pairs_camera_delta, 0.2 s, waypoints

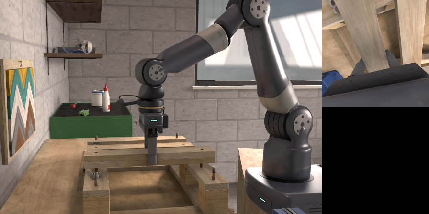R -28 132 967, -1 99 13, -17 -13 98, 58. Base. Camera 403, 1 -99 -13

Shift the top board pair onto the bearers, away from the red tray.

position x=+0 y=+10 z=+1 rotation rx=-0.1 ry=+0.0 rz=+0.0 grip=-12 | base forward=+0 left=+0 turn_left=+0.0
